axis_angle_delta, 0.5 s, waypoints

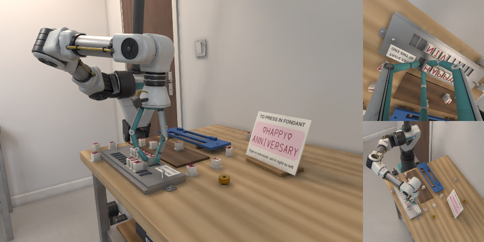R 677 -216 39, -11 -4 -99, -99 -3 11, 26, tips 0 -19 200, 18 10 200, -16 10 199. Camera 1302 -501 268, -84 51 -19, 53 85 -4

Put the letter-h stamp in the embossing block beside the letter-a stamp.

position: -0.3 -0.2 -0.1; rotation: 0.58 -0.81 0.00 5.6; gripper: 2.2; thumb: 0.0 0.0 0.0; index: -0.4 0.0 -0.1; middle: 0.1 0.0 0.0
